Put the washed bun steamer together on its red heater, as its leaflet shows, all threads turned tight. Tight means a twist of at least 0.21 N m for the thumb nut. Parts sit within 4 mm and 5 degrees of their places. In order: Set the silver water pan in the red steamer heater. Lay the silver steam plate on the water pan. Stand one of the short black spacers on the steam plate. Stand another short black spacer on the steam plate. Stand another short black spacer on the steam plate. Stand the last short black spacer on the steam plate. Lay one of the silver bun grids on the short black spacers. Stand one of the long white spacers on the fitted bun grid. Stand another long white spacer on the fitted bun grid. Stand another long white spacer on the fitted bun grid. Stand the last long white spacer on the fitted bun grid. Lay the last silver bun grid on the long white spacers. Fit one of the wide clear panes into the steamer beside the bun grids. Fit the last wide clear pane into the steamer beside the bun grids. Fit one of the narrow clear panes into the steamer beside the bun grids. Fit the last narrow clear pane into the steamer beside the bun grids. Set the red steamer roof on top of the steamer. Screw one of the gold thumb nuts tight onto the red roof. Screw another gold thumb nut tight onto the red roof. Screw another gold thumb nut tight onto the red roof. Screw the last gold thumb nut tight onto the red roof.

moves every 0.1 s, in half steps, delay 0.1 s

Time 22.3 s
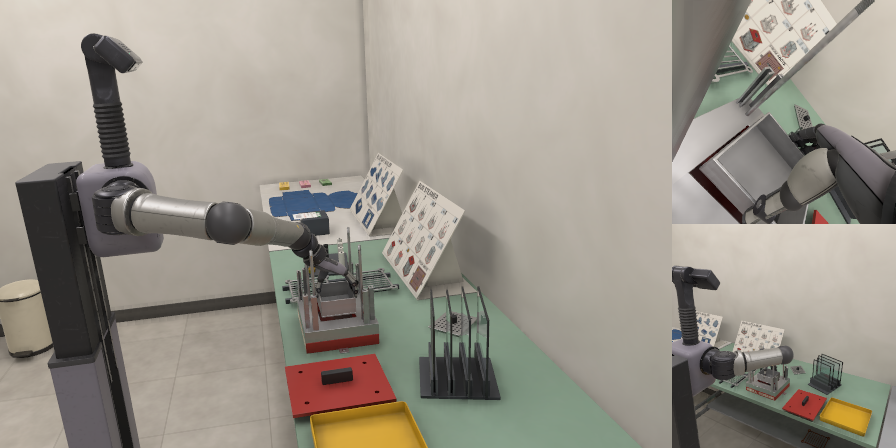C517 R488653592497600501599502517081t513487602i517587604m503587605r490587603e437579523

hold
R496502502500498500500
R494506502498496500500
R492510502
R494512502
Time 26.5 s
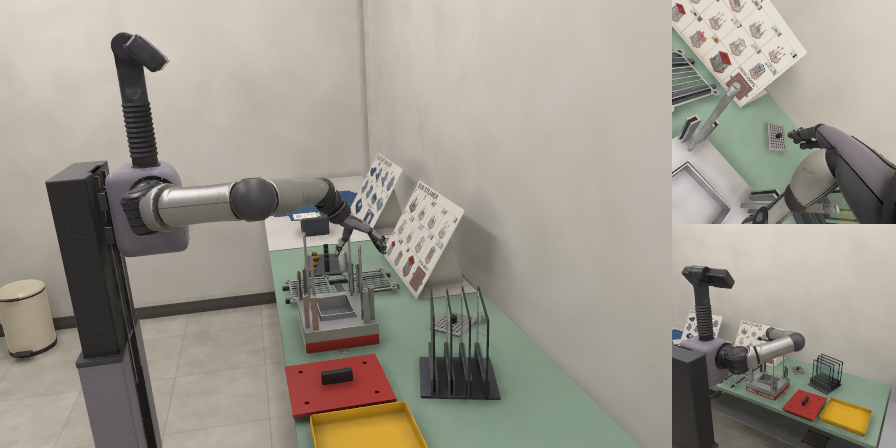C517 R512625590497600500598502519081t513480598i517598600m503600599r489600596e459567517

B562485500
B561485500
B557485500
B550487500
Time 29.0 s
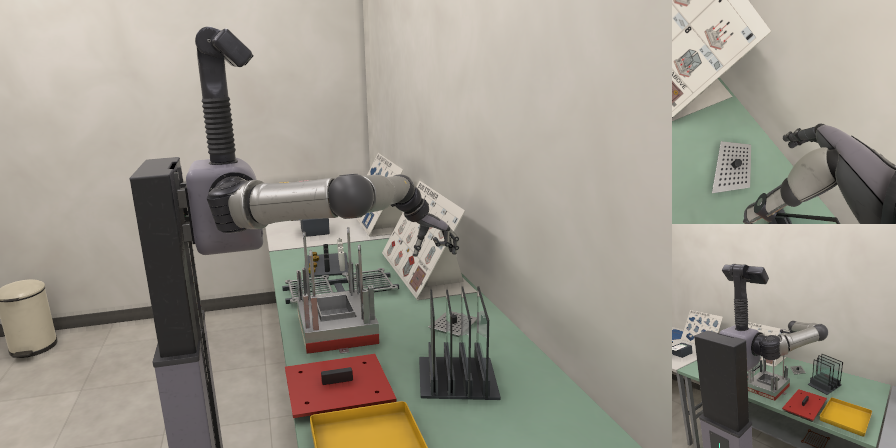C517 R553625586497600500598503518081t513490603i520589604m505590605r492534558e500567514

R508528504500518500500t500516501i500488501m501488500
R520558506498536498500i500486501m500488500
R532592509498556498500t500512500i500488500m500488500
R542618511498570496500i500489500m500488500e533562587
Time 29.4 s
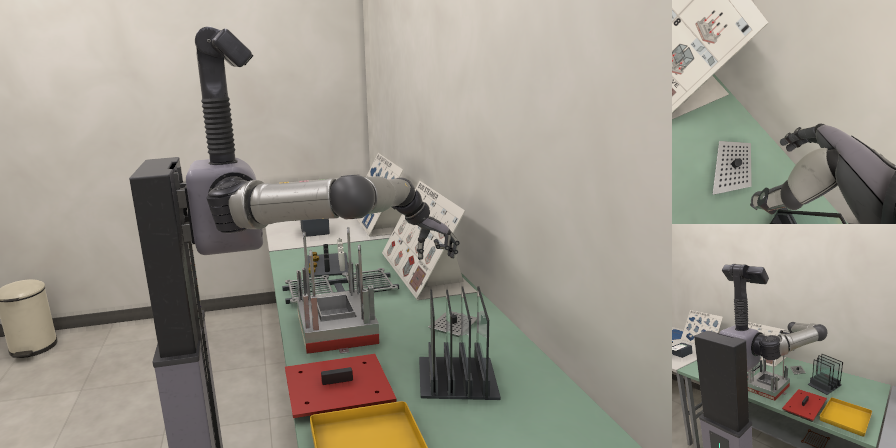C517 R555630586497600501600503507060t513504605i520576606m505579605r491534556e502569519

R546634513498578496500t500507500i500490500m500488500
R544636511498578494500t500510500i500498500m500498500
R538626509498568496500t500501500i500499500m500501500
R528610508498552496500t500505499i500496499m500496499e499580588
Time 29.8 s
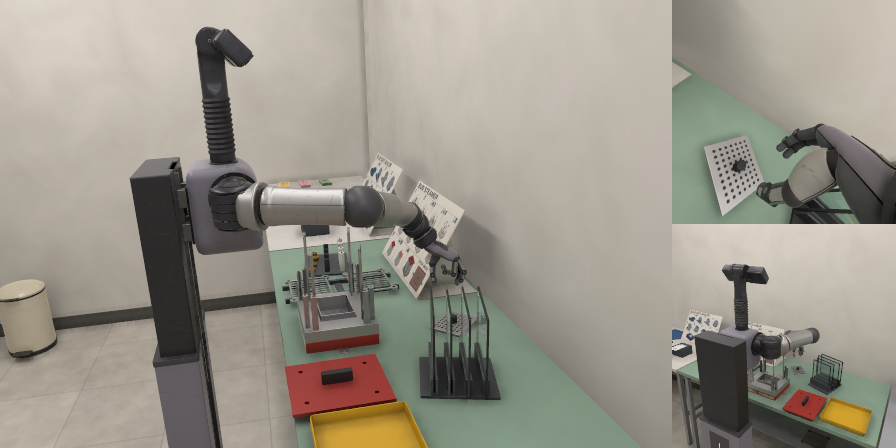C517 R563651588499600500594501466042t513514605i520567606m505569605r491534556e506581536

R516592504500534496500t501519495i499487498m500486497r500500498
R506570502t500501500i500498500m500496500r501500500
R500544500
Rt499490502r500500501
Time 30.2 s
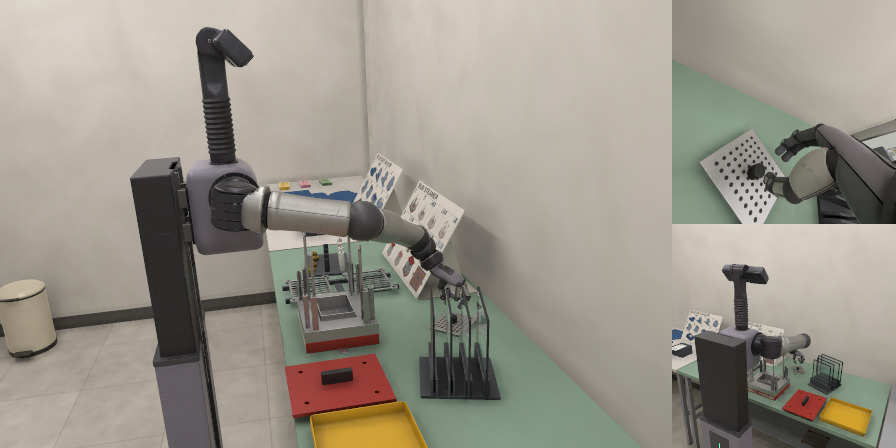C517 R566666589500600500586500449026t513522603i519561605m505561604r492534555e506590544

R498506502
hold
hold
R498526502t500502500i500498500m500499500
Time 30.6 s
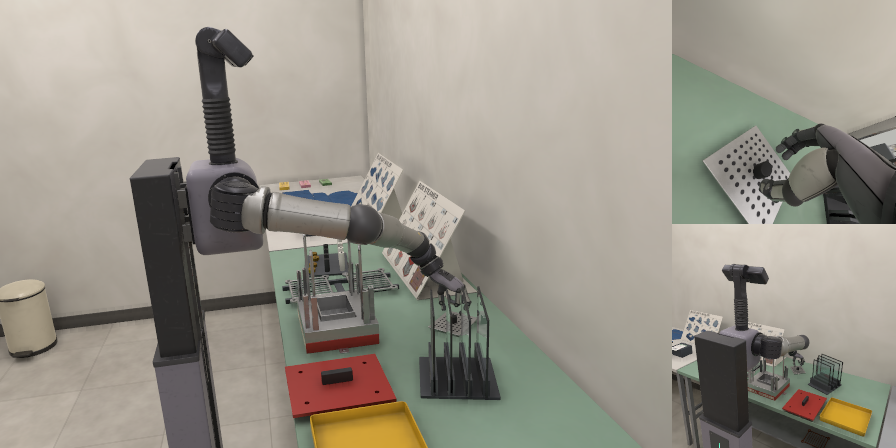C517 R566667589501600500586500449037t513515604i520565605m505565605r492534556e505591544

R498548502498500502500t500511500i500490500m500490500
R498550502t500513500i500488500m500488500
Rt500512500i500487500m500488500
Rt500502499i500498499m500499499
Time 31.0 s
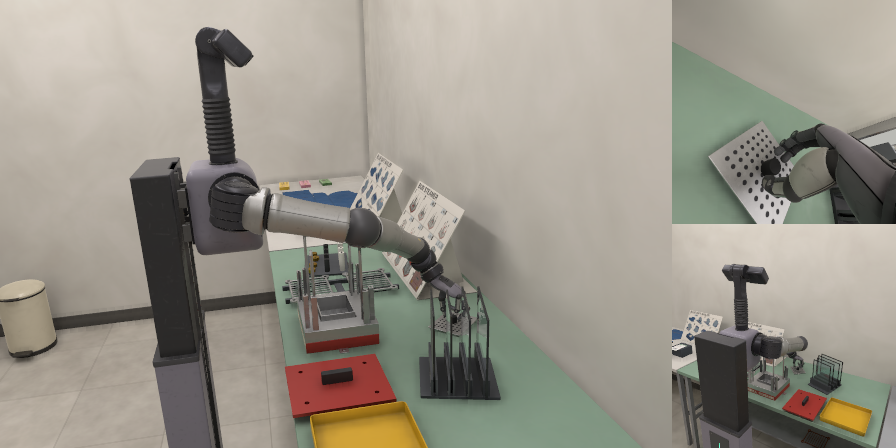C517 R566674589500600500586500449018t513524605i520555606m505556605r492534556e504595548

Rt501507497i499497498m500498498r500500498
Rt502515494i499494497m499495497
Rt502516495i499492498m499493498r500500497
Rt501511497i499494499m500495499
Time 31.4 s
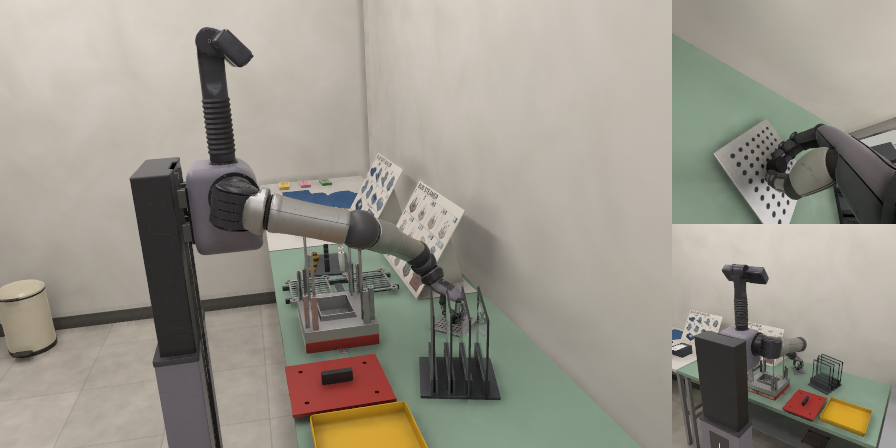C517 R566675589499600499586500449014t513527603i520553605m505554604r492534554e504595548

R498492500r500500498
R498468500i499494498m500495498r500500498
R500434498t501513496i499492498m500493498r500500498e510464474
R502392488500496500500r500500498e513440450
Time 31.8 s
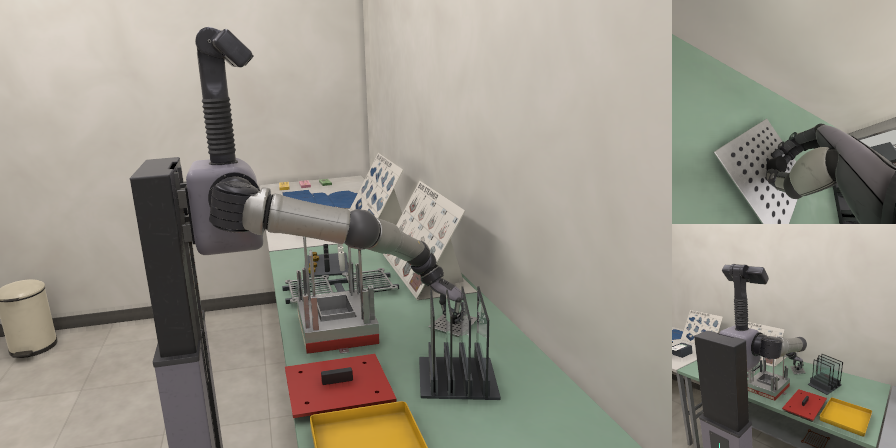C517 R566674589500600499586500449013t513528604i520553605m505554605r492534552e505594547

R504360472500490500500m500493497r500500498e511420424
R503342456500486500500t501516495i498491497m500492497r500501498e504408408
R505336442500480500500t502518494i498490497m499491496r500501498e496408398
R507340428500478500500t502518493e482416392
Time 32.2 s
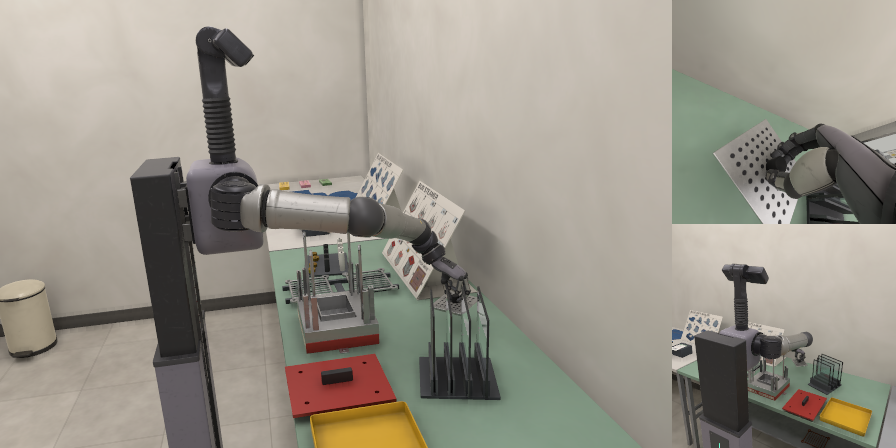C517 R567652584500600499588500453012t513528604i520552605m505553605r492534549e506580533

R509346414500474500500r500501499
R510358398500472500500i499490496m500491496r500501499
R512368386500468500500
R514380374500466500500
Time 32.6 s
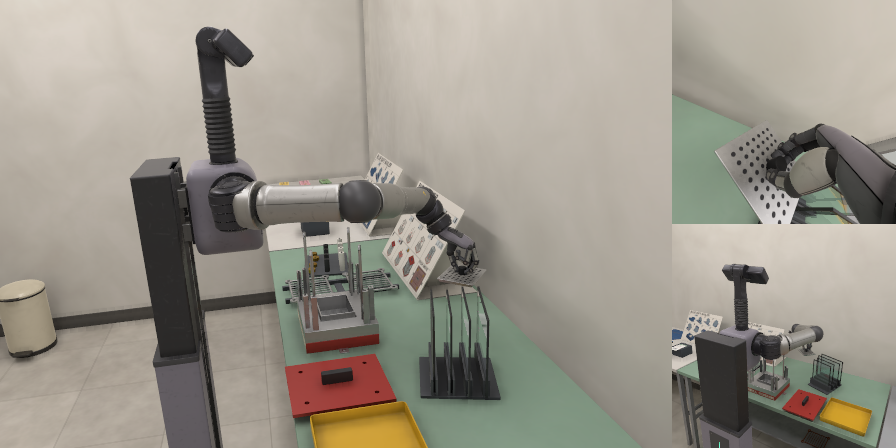C517 R569631572500600500593500464012t513528604i520552605m504553605r492535548e503570520

R516388368500464500500e436470397
R516392364500464500500e436486407
R516394362500464500500
R516396362500464500500
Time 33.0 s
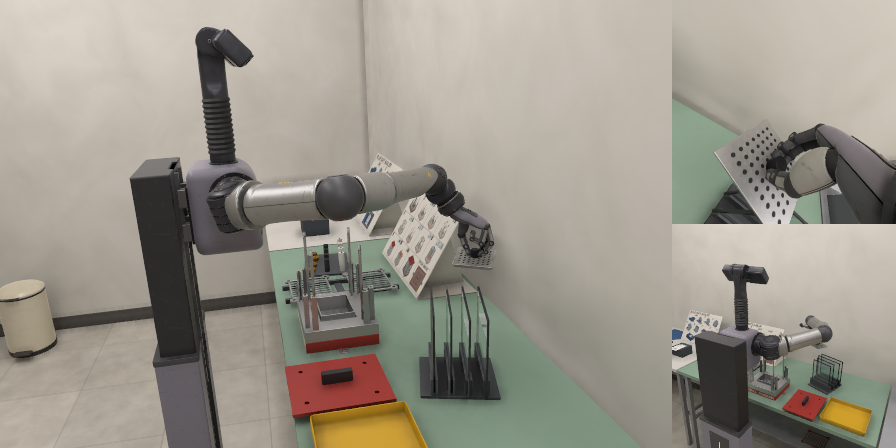C517 R572610549500600500599500485012t513528604i521552605m505553605r492536547e491564500

R516400364500464500500
R512414386500468498500
R509432410498476498500
R505456446498484500500
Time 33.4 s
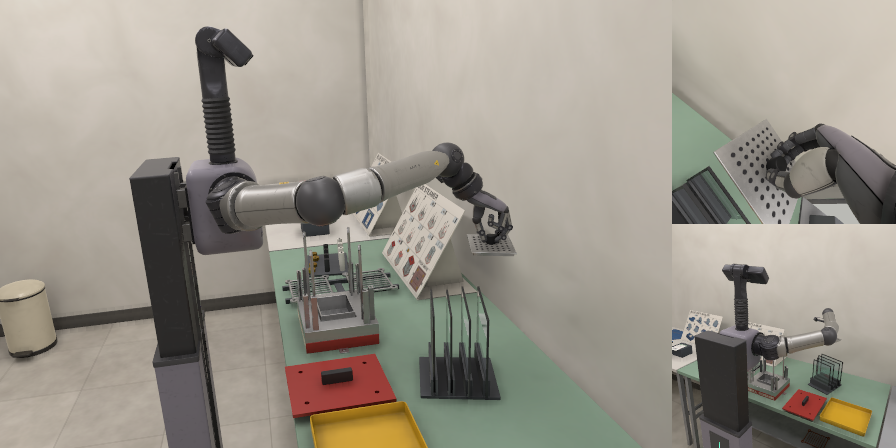C517 R575596528500600500600500504012t513528604i521552605m505553605r492536547e484562493

R502476474498492500500
hold
hold
Rt501517494r500501499
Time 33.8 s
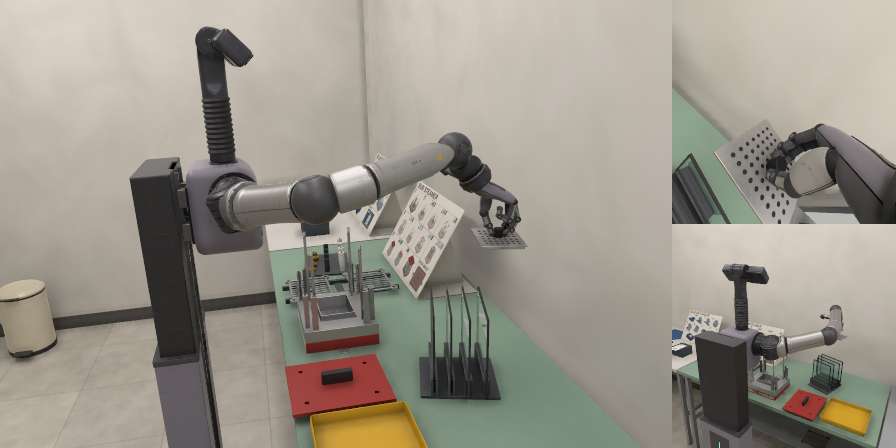C517 R575592523500600500600500509012t513528604i521552605m505553605r492536547e484562493

hold
hold
hold
hold
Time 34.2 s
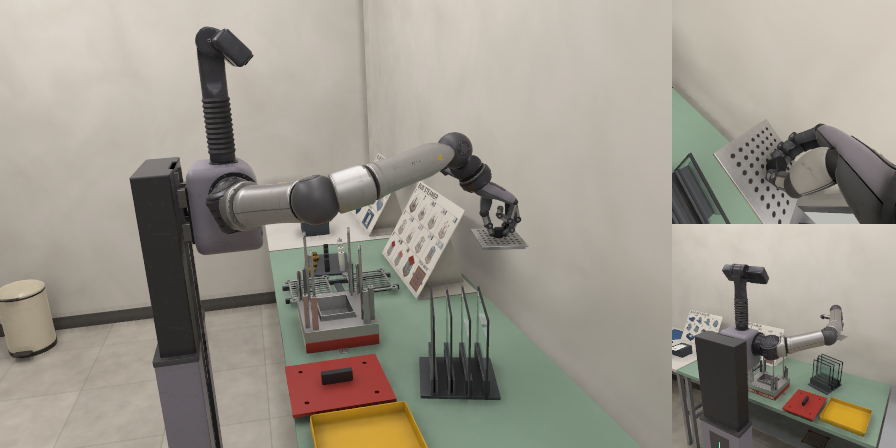C517 R575592523500600500600500509012t512528604i521552605m505553605r492537546e484562493

R496498504
hold
hold
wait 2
Rm500490495 B497503500
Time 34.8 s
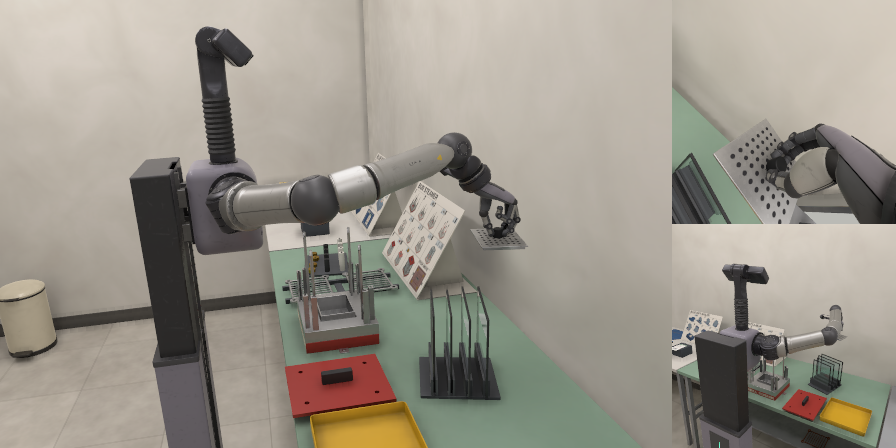C517 R575592523500600500600500509012t512528604i521552605m505553605r492537546e484562493

B493509500
B488517500
B483524500
B479530500
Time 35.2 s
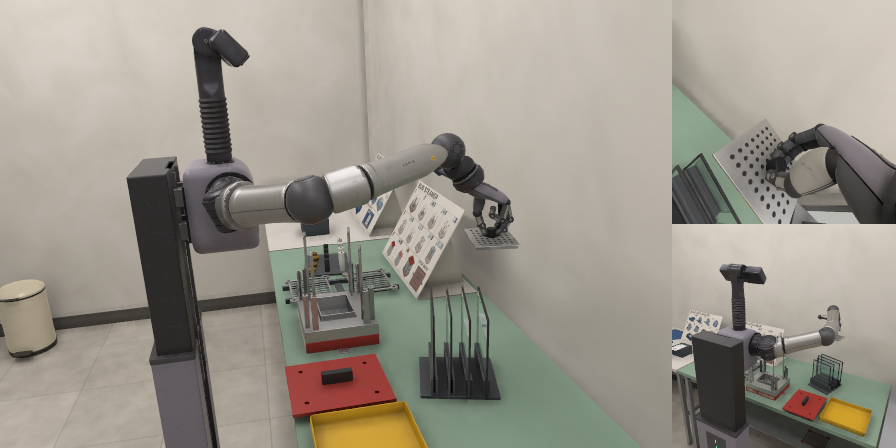C517 R570592528500600500600500509012t512528604i521551605m505552604r492537546e478562498

B475535500
B471540500
B467545501
B465549501
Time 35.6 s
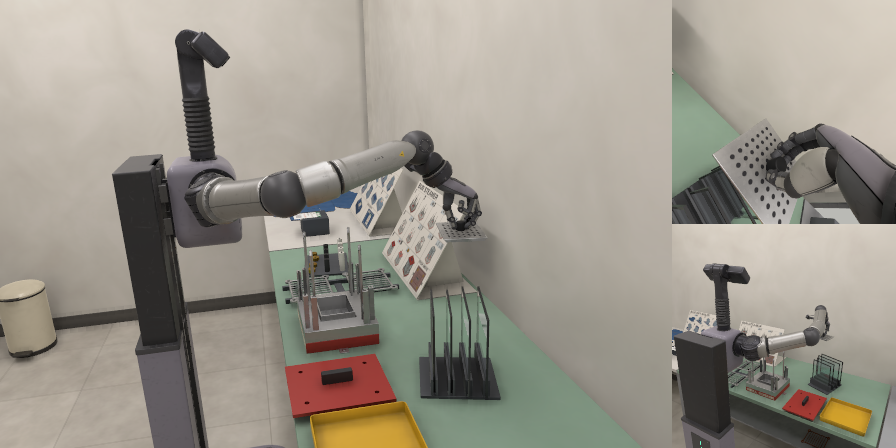C517 R555592543500600500600500509012t512528604i521551605m505552604r492537546e463562513

B462552500
B460555500
B459557500
B459557500
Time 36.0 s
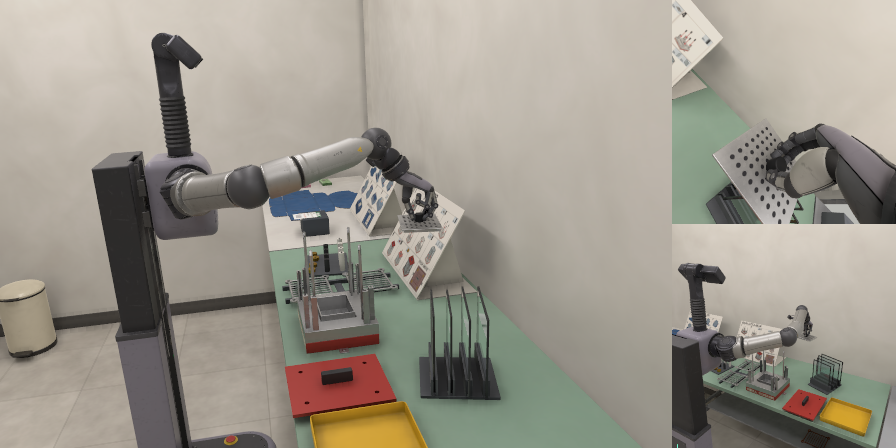C517 R534592564500600500600500509012t512528604i521551605m505552604r492537546e443562534

B459557500
B459557501
B460556501
B461553500
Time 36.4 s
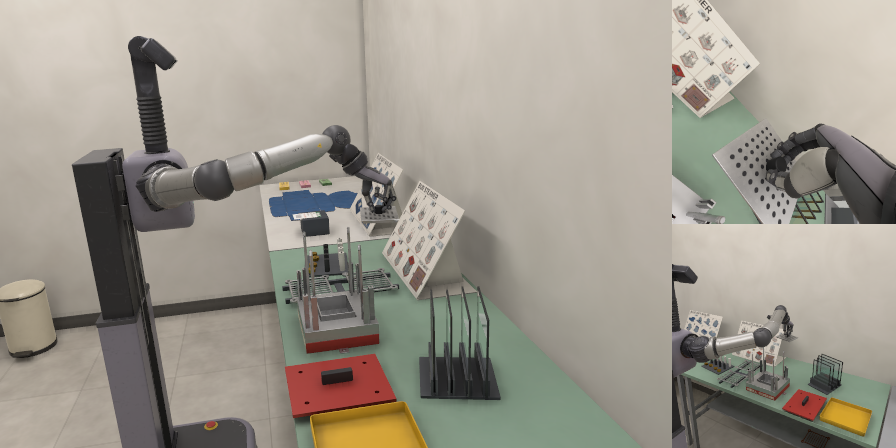C517 R513592586500600500600500509012t512527604i521551605m505552604r492537546e421562555

B463550500
B466547500
B470542500
B474537500
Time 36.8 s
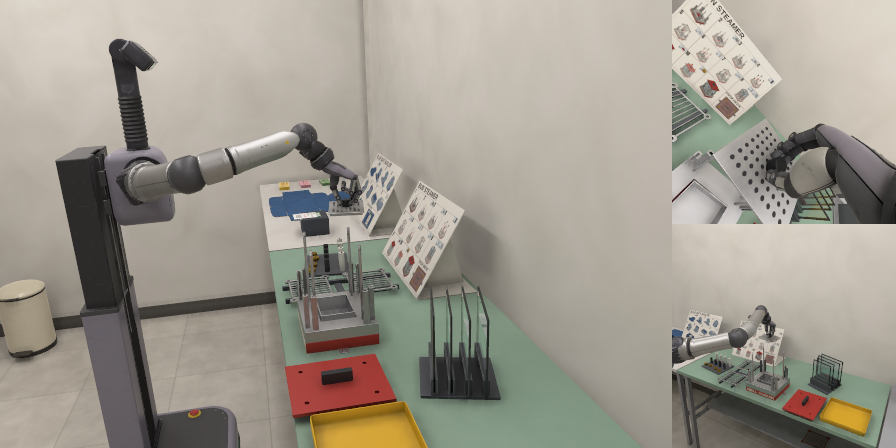C517 R496592601500600500600500509012t512527604i521551605m505552604r492537546e407562569

B477531500
B481526500
B486519500
B492512500
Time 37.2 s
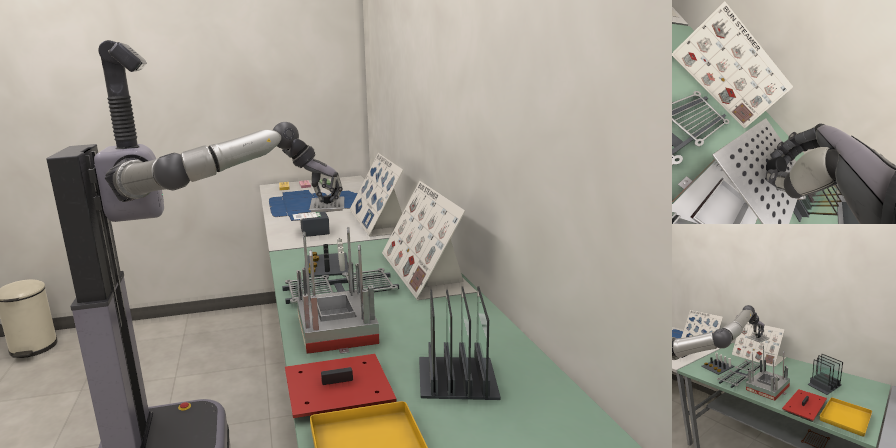C517 R484592613500600499600500509012t512527604i521551605m505552604r492537546e393562583

B496505500
hold
hold
hold
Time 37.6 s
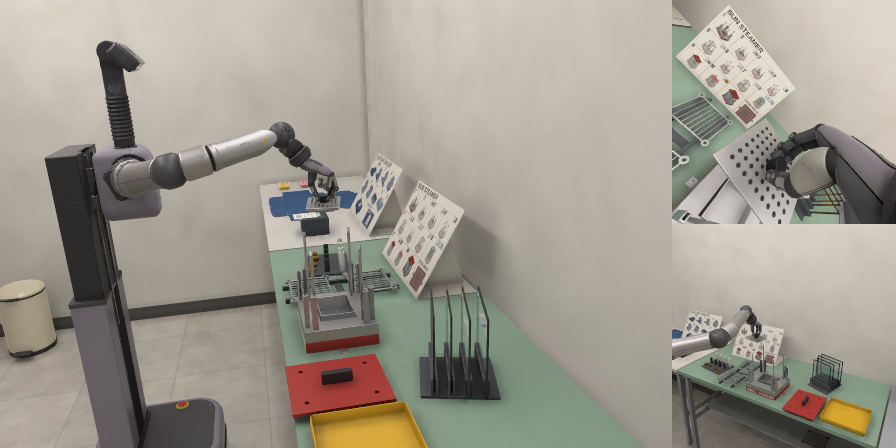C517 R483592614500600500600500509012t512527604i521551605m505552604r492537546e392562584

hold
R500516486500496500500
R503540460500492500500
R509558420500488498500
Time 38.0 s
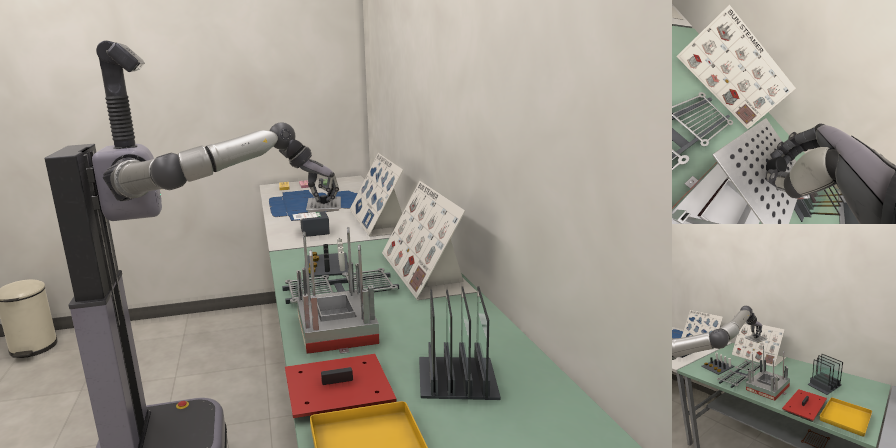C517 R483595612499600500599501511012t512527604i521551605m505552604r492537546e391563583

R514564392498482498500
R514578390498480496500t503518493i497491497m500489494
R512596406498482496500
R507622438500486498500
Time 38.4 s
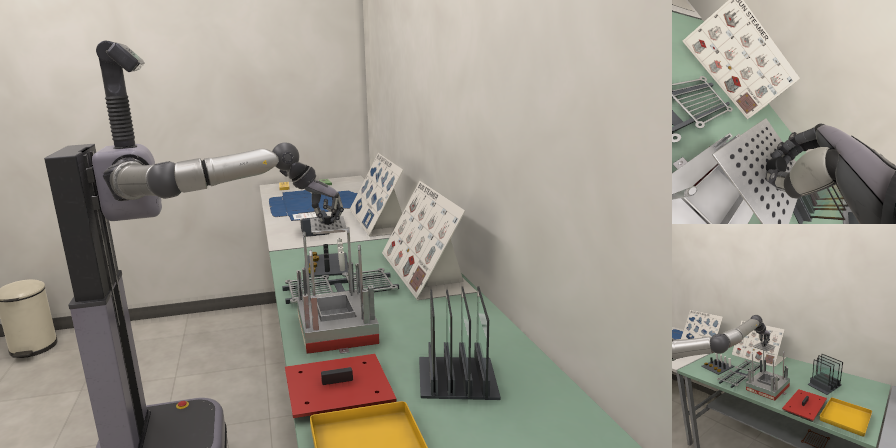C517 R486607596501600499598499520012t513527604i519552605m506552604r492537546e390568580

R503642466500490498500e504552498
R500656488e508554506
R498660498498496498500e514560510
R496648500498496498500
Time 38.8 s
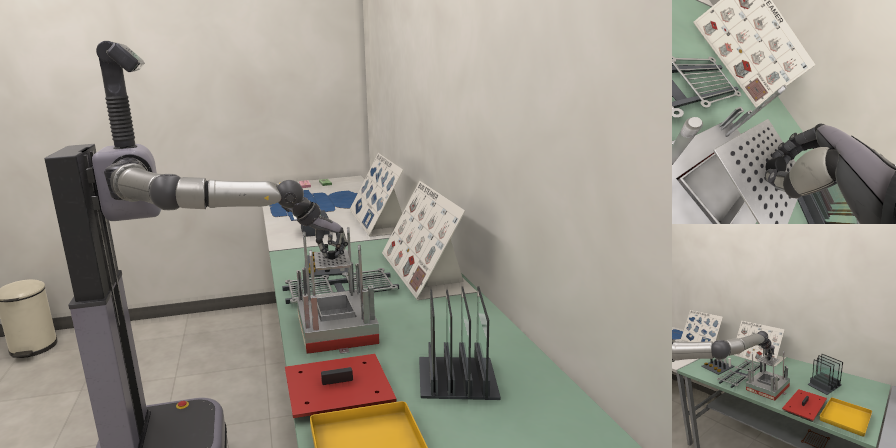C517 R487631591501600499597499525012t514527604i519552605m506552604r492537546e391576581

R496630502
R496604500
R496582502500498500500
R496550502t500518493i499491497m499490495
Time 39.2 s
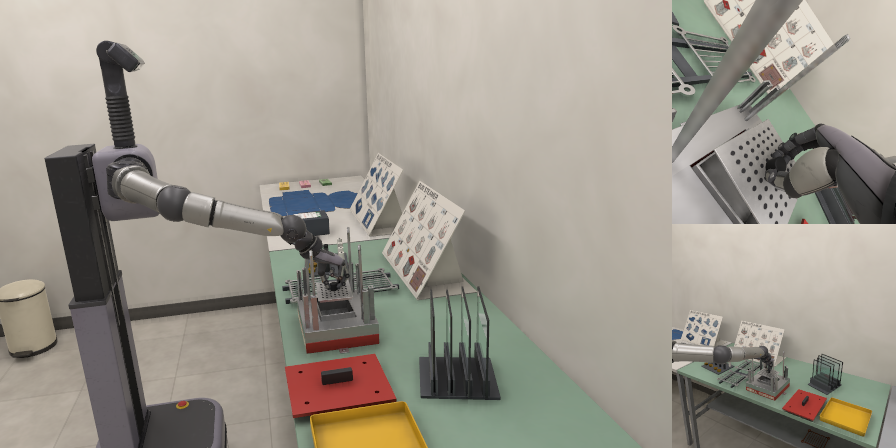C517 R487649591502600499596499526012t514527604i519552605m506552604r492537546e393582583

R498524502
R498506502
hold
hold
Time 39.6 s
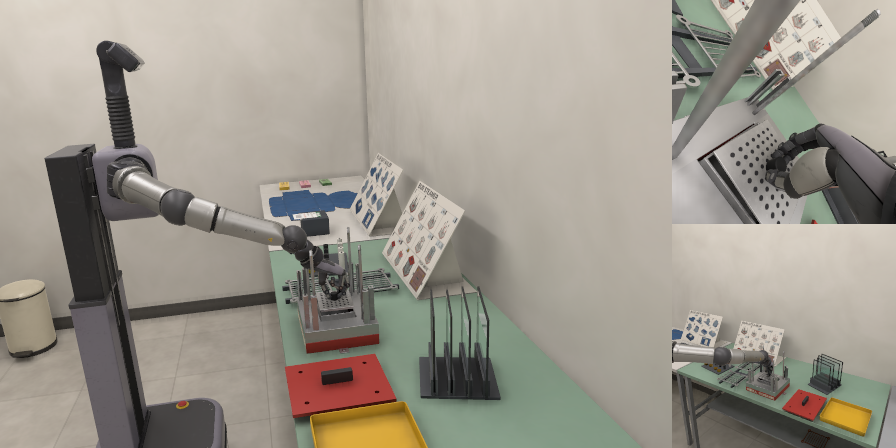C517 R487654591502600499596499527012t513527604i519552605m505552604r492537546e394585585

hold
hold
hold
R500494502
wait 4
R496498502500496500500
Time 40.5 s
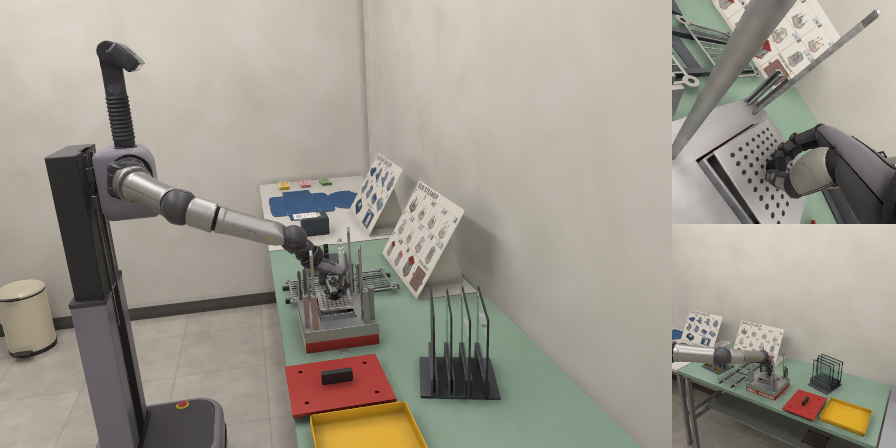C517 R487653591502600499596499527012t513527604i519552605m505552604r492537546e394585585

R496498502502494498500
R494500502502492498500
R494500502502492498500
hold
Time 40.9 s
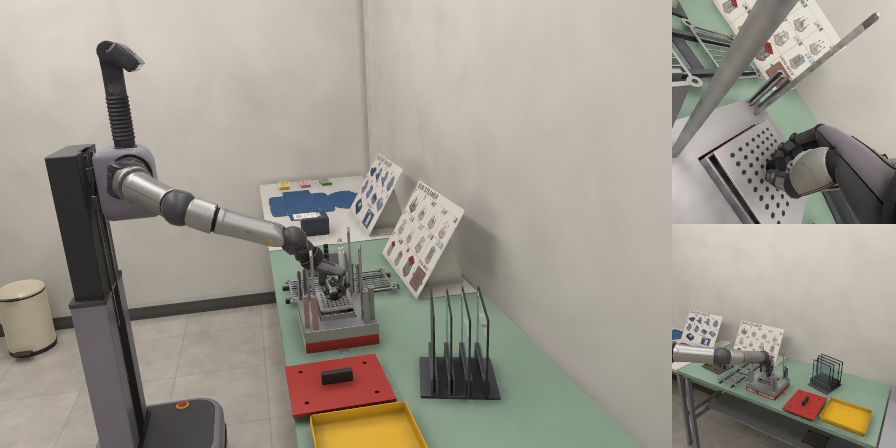C517 R487654591502600500595498530012t513527604i519552605m505552604r492537546e394586585

R498498502500496500500
R498502502
R498506502
R498510502
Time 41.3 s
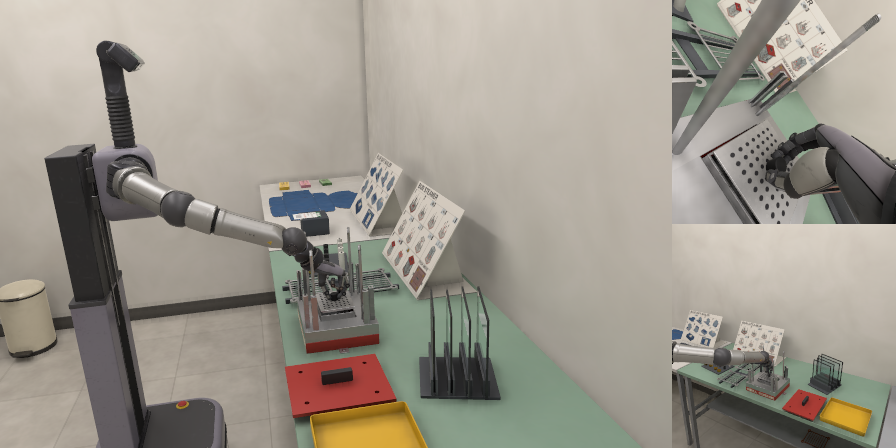C517 R487655592502600500595498532012t513527604i519552605m505552604r492537546e394587585

R498510502
R498510502
R498510502
hold
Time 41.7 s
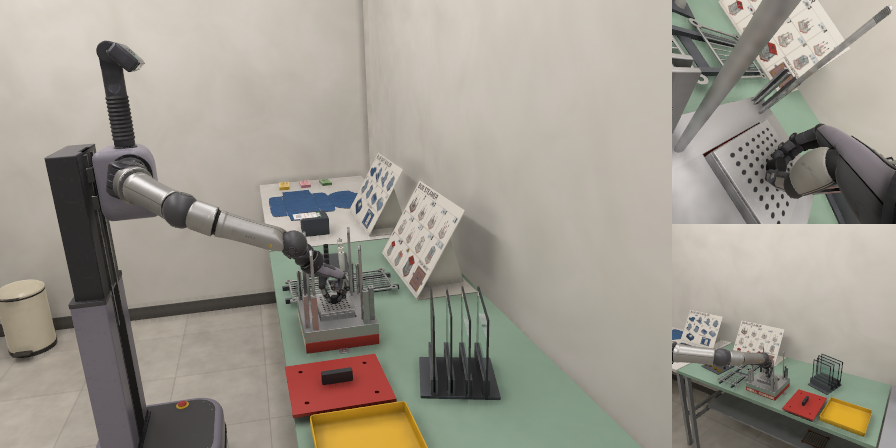C517 R487657592502600500595498532012t513527604i519552605m505552604r492537546e395588586

hold
hold
Rt500513496i499494498m500492496
Rt500505499i500498500m500497499
Rt500499500i500501500m500501500
